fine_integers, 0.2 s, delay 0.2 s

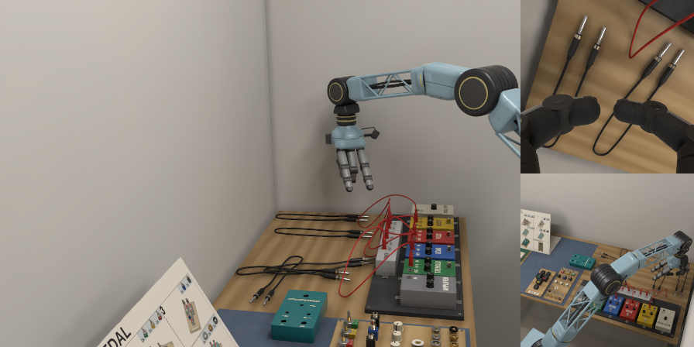R 818 -367 141, -2 3 -100, -53 84 4, 11, tips 0 -19 158, 30 124 157, 0 16 160, -30 125 157. Base. Camera 241 1500 722, 41 -87 -27, -91 -41 -5
81777,-36700,14070,8714,-30060,-596,1144,0,-1879,15792,3034,12446,15726,0,1595,16013,-3034,12489,15677,0,0,0

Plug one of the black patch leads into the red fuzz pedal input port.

82879,-38727,5764,9445,-29905,-457,1130,0,-1840,15797,3034,12479,15705,0,1635,16002,-3034,12460,15705,5,-1,3
